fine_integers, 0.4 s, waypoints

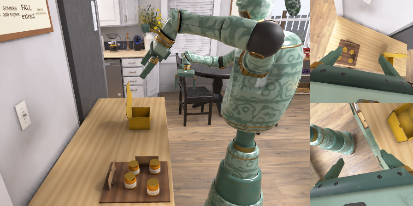R 407 -211 1110, -2 37 -93, 100 7 0, 110. L 428 426 1399, 61 7 -79, 35 -92 18, 110. Base. Camera 107 1165 1597, 33 -86 -39, -94 -34 -3
40701,-21064,111048,-19393,-20777,-3737,11000,42809,42590,139885,28541,6153,9918,11000,0,0,0

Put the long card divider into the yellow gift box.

40835,-21087,110973,-19387,-20767,-3726,11000,42998,42510,139856,28553,6153,9902,11000,2668,-410,340
